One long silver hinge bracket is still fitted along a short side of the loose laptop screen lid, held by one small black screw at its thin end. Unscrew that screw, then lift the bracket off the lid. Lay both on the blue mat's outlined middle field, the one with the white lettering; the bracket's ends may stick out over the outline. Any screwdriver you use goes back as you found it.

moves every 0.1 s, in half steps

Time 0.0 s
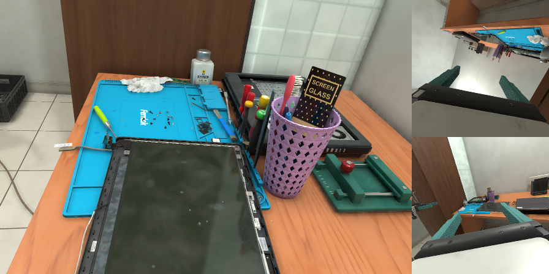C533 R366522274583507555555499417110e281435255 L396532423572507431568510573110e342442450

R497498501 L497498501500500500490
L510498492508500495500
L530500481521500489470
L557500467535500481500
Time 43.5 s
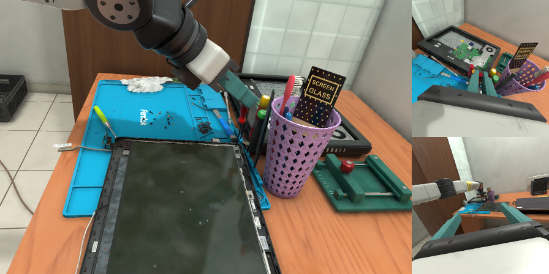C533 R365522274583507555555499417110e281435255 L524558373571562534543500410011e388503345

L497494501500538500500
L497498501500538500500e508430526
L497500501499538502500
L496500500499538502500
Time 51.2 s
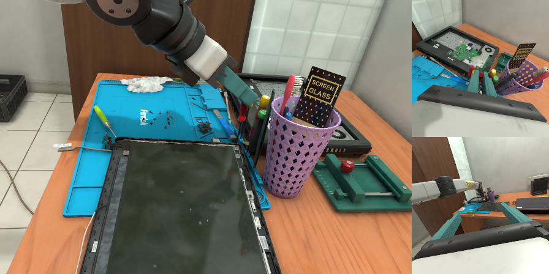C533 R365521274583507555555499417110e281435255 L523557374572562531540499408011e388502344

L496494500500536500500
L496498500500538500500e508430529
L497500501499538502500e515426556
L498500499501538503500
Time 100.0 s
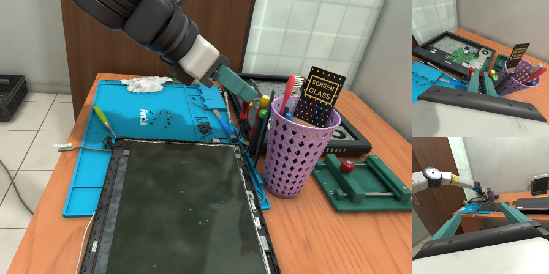C533 R365521274583507555555499417110e281435255 L524556374578557526532501405011e394481383

L495500497497570501500
L495502497498568503500
L495500497500554500500e496492519
L499492497499538497500e500492472
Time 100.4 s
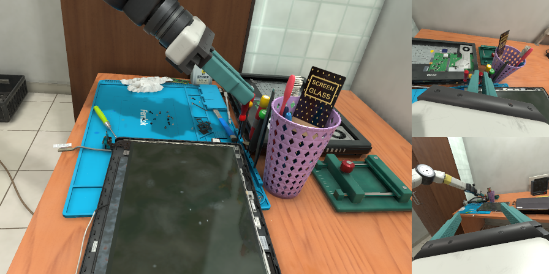C533 R365521274583507555555499417110e281435255 L523556373581558488485501401011e392474395

L497492498498530499500e505500465
L494492499500528500500e505512484
L495496501500530500500e506528501
L497498498500532500500e509542508
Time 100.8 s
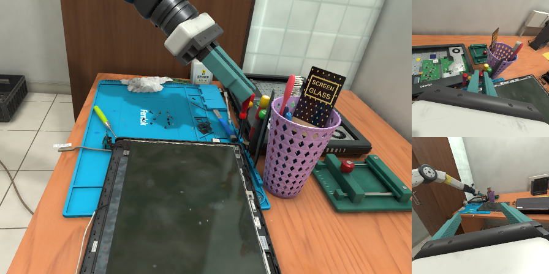C533 R366521275583507555555499417110e281435255 L523556373576558470463500407011e393476392

L497500498500528500500e508544510
L496498502498520499500e506538509
L496496502498510499500
L495498497501504498500
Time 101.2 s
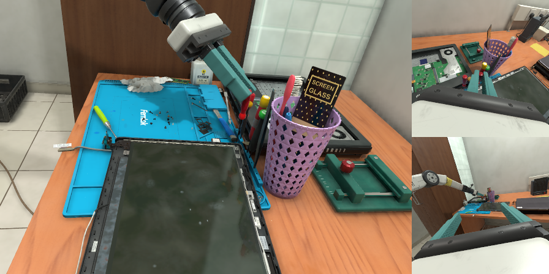C533 R366521274583507555555499417110e281435255 L523556373570558458449500414011e394483394

L495496497
hold
L497496501
hold
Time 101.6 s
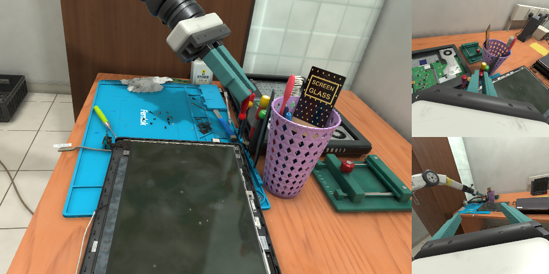C533 R366521274583507555555499417110e281435255 L523556373570558458449501414011e394482394

Le500510512
Le499510521
Le499512521
L496500500e501514514
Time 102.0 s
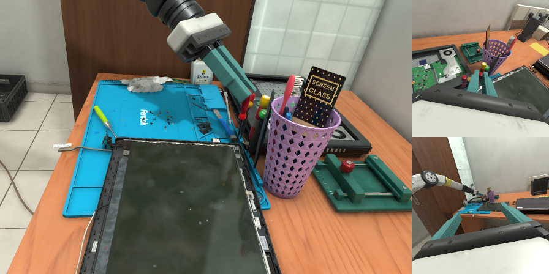C533 R366521274583507555555499417110e281435255 L523556372570558458449501414011e393483397

L496510502498500499500e501522517
L498512503498496499500e501516510
L498506499498482499500
L497502498500468500500
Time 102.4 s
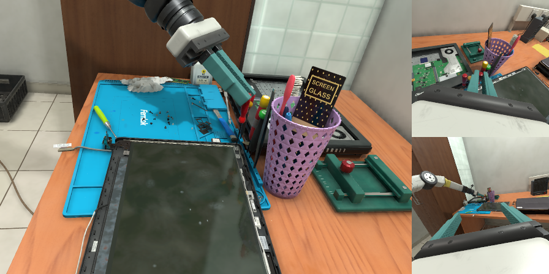C533 R365521274583507555555499417110e281435255 L523558373573557462454500411011e393482400

L496504500500464500500
L496504500499464502500
L495504501499464502500
L493504500499464502500
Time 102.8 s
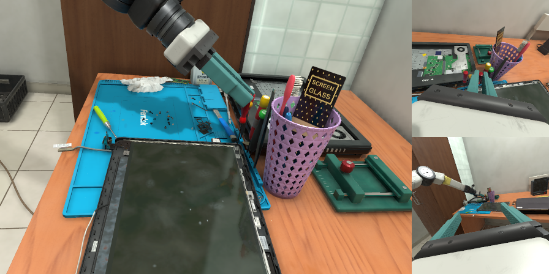C533 R366522274583507555555499417110e281435255 L524558373581557484480501402011e392476397

L492504502497464501500e503496460
L493504500497464501500e505502456
L495504501499464502500
L496504500499464502500
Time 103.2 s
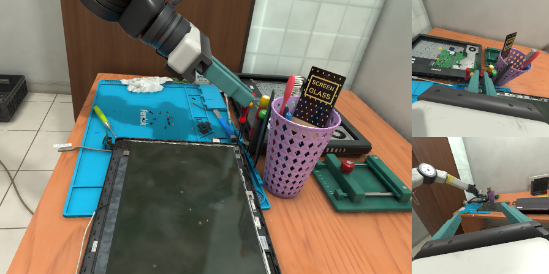C533 R365521274583507555555499417110e281435255 L523558373582557506507500400011e393475388

L494504499500464500500
L493504500498464499500
L495502501497464501500
L495502501497464501500
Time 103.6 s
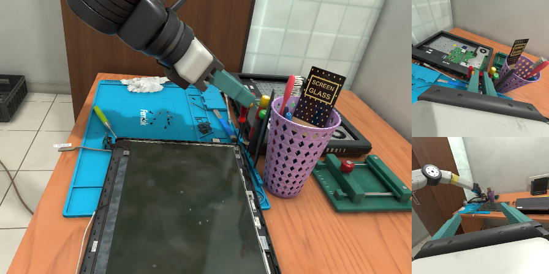C533 R365522274583507555555499417110e281435255 L523558374578556528534500406011e394481378

L497502498499464502500
L495500497500468500500
L493492500498482499500
L495484501498500499500
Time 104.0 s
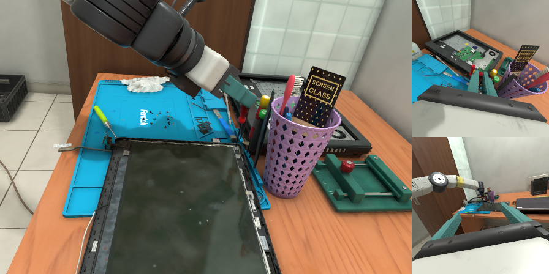C533 R366522274583507555555500417110e281435255 L523557374570557544553500415011e394492369

L500484500500520500500
L500490500500538500500
L498496499500556500500
L497498498500566500500
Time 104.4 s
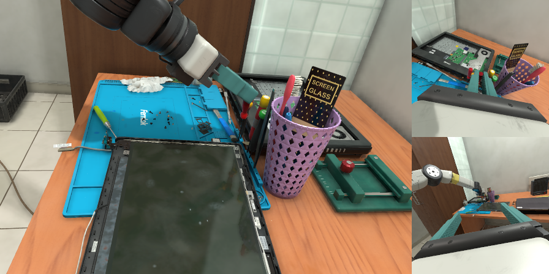C533 R365521274583507555555499417110e281435255 L524555373579556524529501404011e393478379

L496500500497570501500
L494500499497570501500
L495498497499568502500
L497496498500562500500e504530533
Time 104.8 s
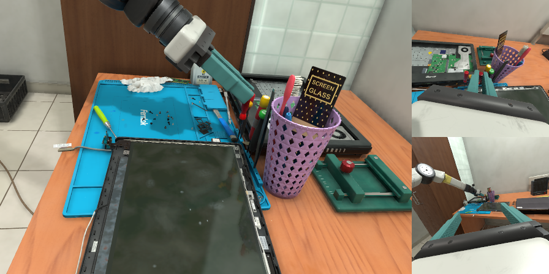C533 R365521274583507555555499417110e281435255 L523556373580557483479500402011e392474396

L495496497498550499500
L496498500498536499500
L498496499500524500500
L497496498501516498500
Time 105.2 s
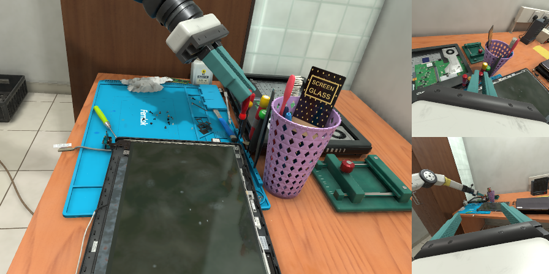C533 R366522274583507555555499417110e281435255 L523556373572557460452500412011e393482399

L495496497
L496498500
hold
hold
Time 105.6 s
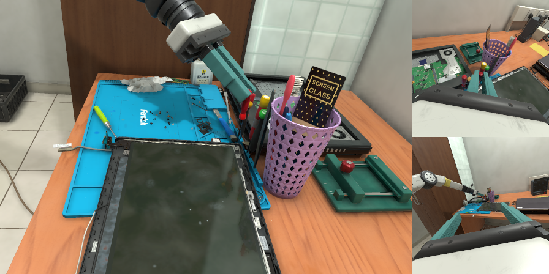C533 R366522274583507555555499417110e281435255 L523556373571557458449500414011e393483399

L497506501
L497514501500498500500
L497510501500486500500
L497502501500472500500
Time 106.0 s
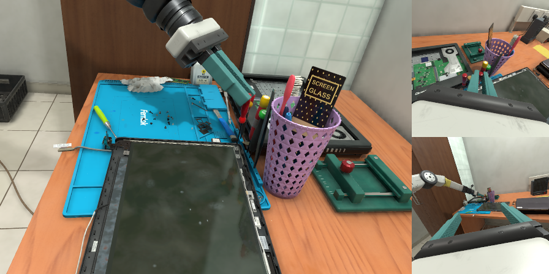C533 R365521274583507555555499417110e281435255 L523558373574557464456500410011e393483399

L496502500500464500500
L494502499500464500500
L493504503497464501500
L492504502497464501500
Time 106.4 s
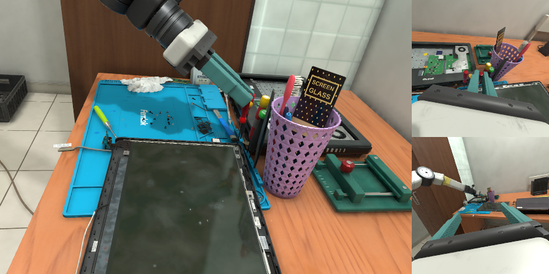C533 R366521274583507555555499417110e281435255 L523558373581556485482500402011e392477399

L493504500499464502500
L494504499499464502500
L494502499499464502500
L494502499499464502500e508516456
